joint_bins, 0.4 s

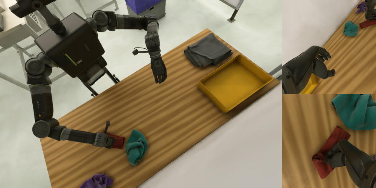R joints 58 40 -76 77 68 -85 8, 426 -276 834, -61 -33 -72, 63 34 -70, 0, tips 15 36 125, 22 51 126, 4 52 125, -12 48 122, -28 50 109. L joints 53 56 -41 114 68 -77 14, 464 228 1068, 0 0 -100, -85 53 0, 45, tips 15 -17 125, 21 -77 125, 4 -77 125, -13 -76 121, -27 -79 109. Torso joints 374. Base. Camera 767 -74 1786, -37 20 -91, 70 70 -14

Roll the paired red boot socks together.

117 147 137 155 120 158 134 102 127 107 130 128 148 129 128 143 129 129 141 128 129 142 127 128 128 128 128 128 128 128 118 128 128 128 128 128 128 128 128 128 128 128 128 128 128 128 128 128 128 128
